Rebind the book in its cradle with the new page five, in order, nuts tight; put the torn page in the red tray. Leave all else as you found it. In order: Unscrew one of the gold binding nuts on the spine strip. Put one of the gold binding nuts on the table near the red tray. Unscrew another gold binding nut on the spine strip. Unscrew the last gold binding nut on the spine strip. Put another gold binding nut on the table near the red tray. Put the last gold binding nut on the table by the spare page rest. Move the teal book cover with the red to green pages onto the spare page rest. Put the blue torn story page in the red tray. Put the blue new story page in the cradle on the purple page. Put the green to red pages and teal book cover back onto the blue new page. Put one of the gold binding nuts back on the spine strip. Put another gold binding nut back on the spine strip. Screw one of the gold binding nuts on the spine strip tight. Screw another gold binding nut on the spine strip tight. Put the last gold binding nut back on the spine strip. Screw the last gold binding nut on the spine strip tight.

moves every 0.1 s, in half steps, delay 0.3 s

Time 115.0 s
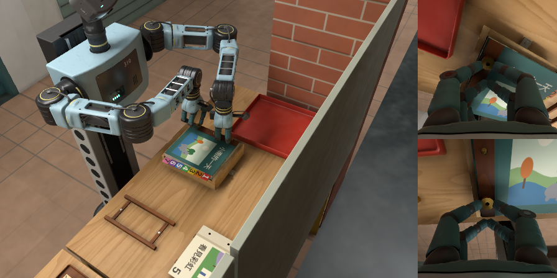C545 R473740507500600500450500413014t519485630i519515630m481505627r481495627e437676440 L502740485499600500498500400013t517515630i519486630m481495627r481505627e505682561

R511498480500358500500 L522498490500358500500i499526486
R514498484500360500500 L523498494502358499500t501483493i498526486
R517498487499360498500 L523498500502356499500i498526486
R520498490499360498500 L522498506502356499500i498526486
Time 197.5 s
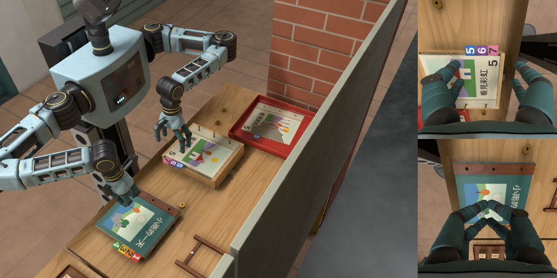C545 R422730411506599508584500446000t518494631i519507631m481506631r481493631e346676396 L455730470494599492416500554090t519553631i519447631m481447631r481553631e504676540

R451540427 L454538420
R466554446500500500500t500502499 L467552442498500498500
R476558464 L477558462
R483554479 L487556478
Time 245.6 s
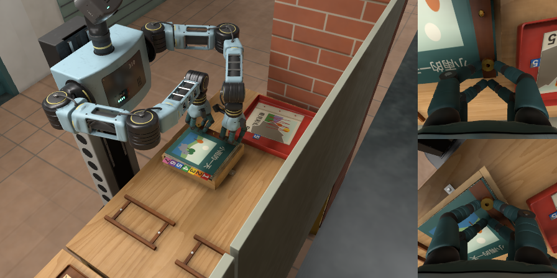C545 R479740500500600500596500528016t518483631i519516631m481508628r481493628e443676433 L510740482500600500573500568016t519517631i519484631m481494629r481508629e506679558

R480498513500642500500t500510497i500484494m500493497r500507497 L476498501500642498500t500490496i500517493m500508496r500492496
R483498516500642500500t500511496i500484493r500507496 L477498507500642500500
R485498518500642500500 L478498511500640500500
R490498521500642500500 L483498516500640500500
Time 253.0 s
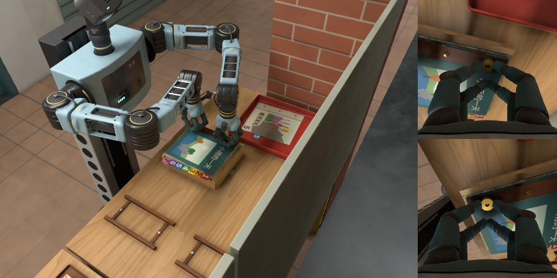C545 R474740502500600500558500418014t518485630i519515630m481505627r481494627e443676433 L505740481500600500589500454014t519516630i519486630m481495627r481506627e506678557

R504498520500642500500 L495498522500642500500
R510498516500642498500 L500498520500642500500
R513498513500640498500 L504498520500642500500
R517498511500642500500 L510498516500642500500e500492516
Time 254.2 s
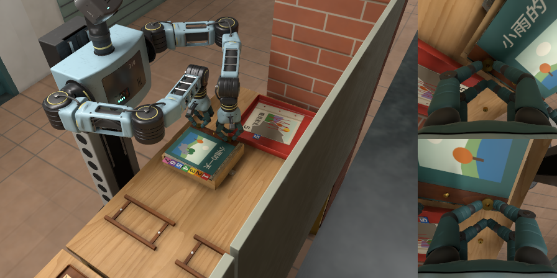C545 R480740508500600500412500548014t518485630i519516631m481505627r481494627e445678441 L507740490500600500400500502014t519516630i519485630m481495627r481506627e506676565

R499498478500634498500t501507498i498487495m500498499r500502499 L508498482500634500500
R499498484500592498500i498486495 L503498487500592500500
R498498492500546500500i498486495 L501498494498546500500
Rt501509497i498484494m500495498r500505498
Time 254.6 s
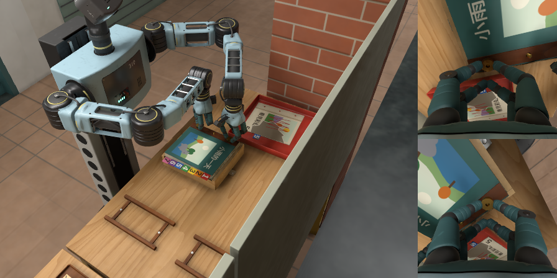C545 R482740505499600500482500598015t518485630i519516631m481505627r481494627e445678439 L511740488500600500439500579014t519516630i519485630m481495627r481506627e506676563

Rt501511496i498481492m500492497r500507497
Rt500513495i498478490m500490495r500510495 Li501528485m500516491r500484491
Rt500515494i498476488m500488493r500512494
Rt500517493i498474487m500486492r500515492
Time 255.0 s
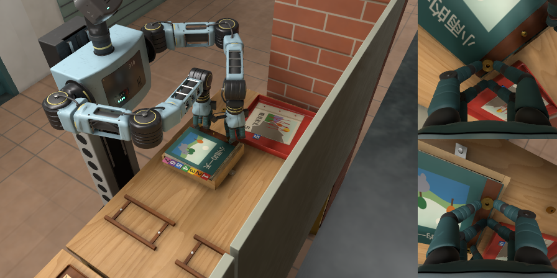C545 R482740503500600500523500597016t518484631i519516631m481506628r481493628e444679437 L512740486499600500476500597014t519516630i519485630m481495627r481506627e506676562

Rt501518492i498471485m500483490r500517490
Ri498471485
Ri498471485 L498496500
Ri498471484
Ri498471484
Ri498471484
Ri498471484
Rt500509497i499485494m500492496r500509496 Lt499492497i501515494m500508496r500492496
R496498499500498500500t500501500i500501500m500501500r500500501 L498496500500498500500t500499500i500499500m500501500r500501500
R496496501500492500500t500498500i500502500m500502500r500498500 L497496503500492500500t500502500i500498500m500498500r500502500
R497496503500480500500t500496500i500504500m500504500r500496500 L497494503500482500500t500504500i500496500m500496500r500504500
R498496509500454500500t500491500i500508500m500512502r500488501 L493494506502454500500t500506500i500495500m500490501r500509501
R497496513500418500500t500491500m500514502r500487502 L490496510502418500500t500506501i500494500m500488503r500511503
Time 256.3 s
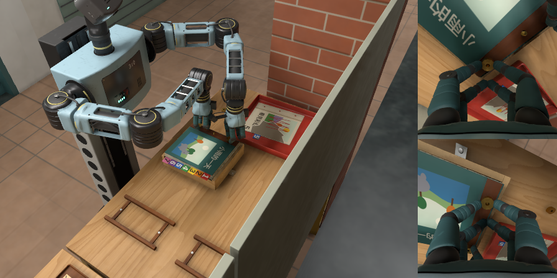C545 R482740503500600500522500598018t518484631i519518631m481506628r481493628e444679437 L512740486500600500475500597017t519517630i519484631m481494628r481507628e506676562

R496498517500388500500t500495500i500504500m500513502r500488502 L487498515500388500500t499502501i500496500m500488503r500511503
R490498519500374498500m500509502r500492502 L483500516500376500500r500508502
R487500517500372498500r500495501 L480500513500372500500t499500500m500495501
R483498514500372500500m500503501r500497501 L477498507500370500500e501494504
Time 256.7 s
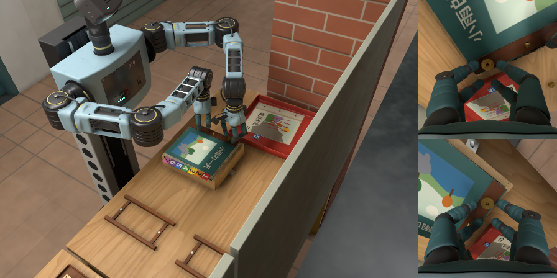C545 R482739505499600500486500599034t518475631i519525631m481517629r481482629e444678439 L511739488500600500443500582029t519523631i519478631m481484629r481516629e506676563

R480498511500370500500 L478498503500370500500
R479498509500370500500 L477498499500370502500m500499500
R479500505500370500500m500501500r500499500 L478500495500370502500m500499500r500501500
R478500501500372500500 L477500491500370502500
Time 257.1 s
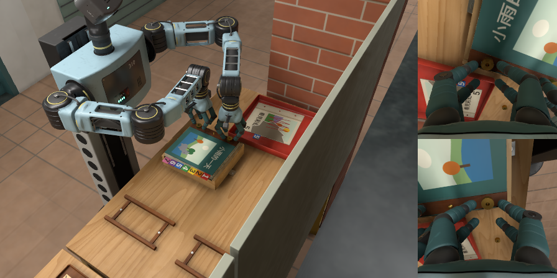C545 R480739508500600500419500558034t518474631i519525631m481524631r481476631e445678441 L508739490500600500401500515030t518523631i519477631m481478631r481522631e506676566

R476500495500372500500t500502499i500496499m500496499r500504499 L481498486502372500500
R477500491500372500500t500508498i500486496m500487496r500513496 L484498483502372500500
R481500488500372500500t500503500i500494499m500495499r500505499 L487500480500372500500
R484500485500370500500t500509498i500486496m500487496r500513496 L492502481500370500500e502498479
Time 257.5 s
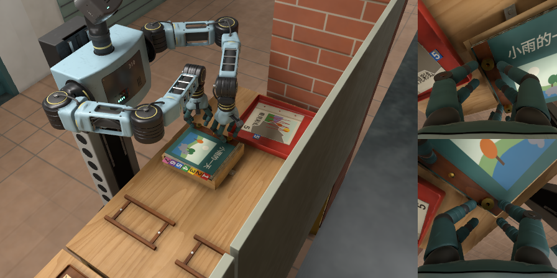C545 R477739509500600500402500480034t518475631i519525631m481525631r481475631e445677440 L504739489499600500422499437030t518523631i519477631m481477631r481523631e506676565

R486502483500370500500t500507501i500504502m500500502r500500502 L496502480500370500500
R491502479500370500500t500507501m500500502r500500502 L500502480500370500500
R494502483500396500500t500496502m500501503r500499503 L500500484500396500500
R495502489500440500500t500495500m500498501r500502501 L500500490500440500500
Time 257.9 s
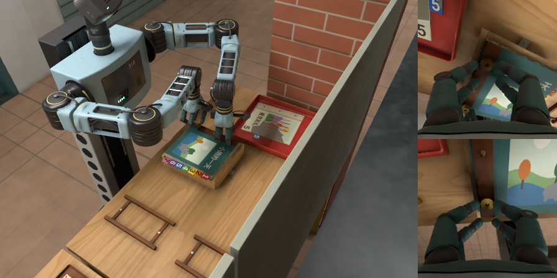C545 R473740506501600500457500410018t518483630i519517630m481513628r481487628e444677436 L502740485500600500503500400030t518523631i519477631m481477631r481523631e506676561

Rt500499500i500499500m500499501r500501501 L497498497500476500500
Rt500511497i500488496m500491496r500509496
Rt500519494i500478491m500481491r500519491
R498498500500500500500t500521491i500473487m500476486r500524486
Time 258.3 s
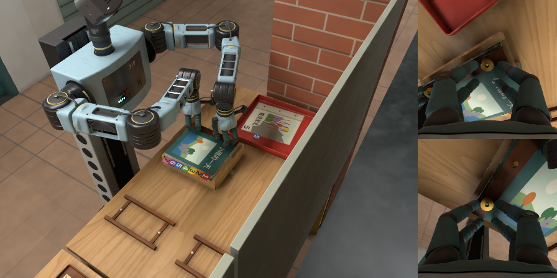C545 R473740504501600500502500400025t518480631i519521631m481514631r481486631e443676434 L503740483500600500547500412030t518523631i519477631m481477631r481523631e506677559

Rm500482490r500518490
Rt500519491i500474487m500483490r500517490
hold
R498498498500508500500 L498500498502508500500
R499498504500542500500 L495500505500542500500
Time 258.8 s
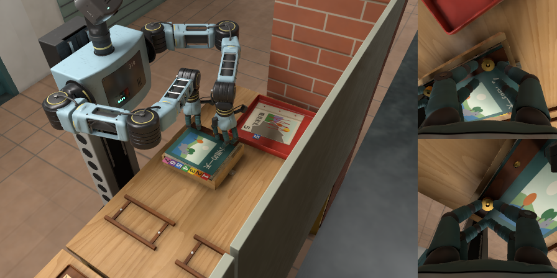C545 R473740504500600500503500400014t518486630i519516630m481505627r481495627e443677434 L503740483500600499548500412030t518523631i519477631m481477631r481523631e506677559

R500498510500580500500 L494498510500572500500
R501498514500604500500 L494498510500564498500
R505498515500614500500 L497498507500540498500
R509498512500616500500 L497500507500550500500
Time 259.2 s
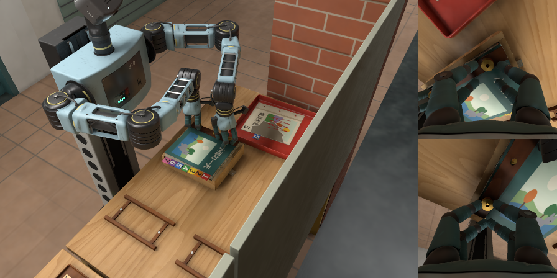C545 R473740505500600500480500402014t518485630i519516630m481505627r481495627e444677435 L502740484500600500528500404030t518523631i519477631m481477631r481523631e506677560

R516498507500610498500 L500500510500580500500
R515498501500578498500 L503500514500604500500
L503500516500606500500e499494515
Re500506502 L501498512500574500500
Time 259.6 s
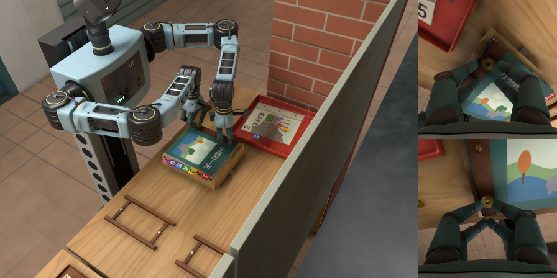C545 R474740509499600500427500432013t517486630i519516630m481505627r481495627e444677438 L502740486500600500499500400030t518523631i519477631m481477631r481523631e506677561

Rt502518492i499472486 L499498504500538500500
hold
hold
hold
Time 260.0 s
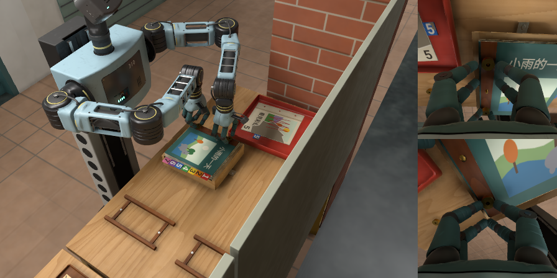C545 R475740509500600500412500452014t517486630i519517630m481505627r481495627e445677439 L503740488500600500445500416030t518523631i519477631m481477631r481523631e506676564

hold
hold
hold
L499502496
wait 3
